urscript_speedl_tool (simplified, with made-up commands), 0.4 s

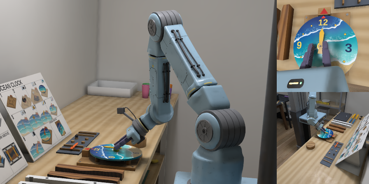R -54 470 1618, -76 64 -4, -5 2 100, 24. Base. Camera 534, 1 17 99, 100 -5 0

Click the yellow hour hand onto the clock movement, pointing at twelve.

speedl(in_tool([0.013, 0.004, -0.011, 0.00, 0.00, 0.00]), a=5)
rq_move(169)
set_base([0.000, 0.000, 0.000])
